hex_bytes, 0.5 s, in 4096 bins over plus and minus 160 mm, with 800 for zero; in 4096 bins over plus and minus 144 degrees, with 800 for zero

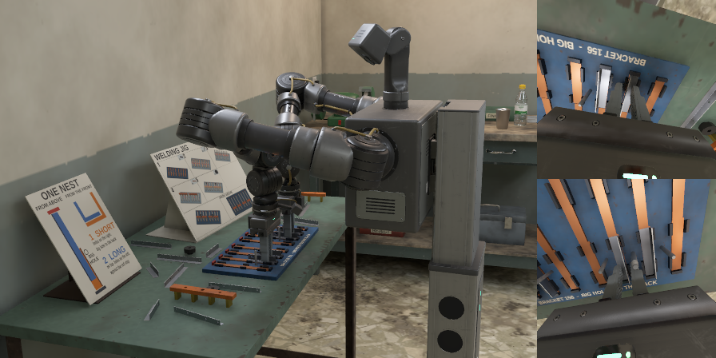R 42 623 1814, 0 100 0, 33 0 94, 16. L -25 623 1628, 0 100 1, -34 0 -94, 16. Base. Camera 655, -1 24 97, 100 3 0

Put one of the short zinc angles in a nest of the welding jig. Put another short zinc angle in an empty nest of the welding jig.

7FC7FF59A800800800DA9800801596800800800DA9800800800
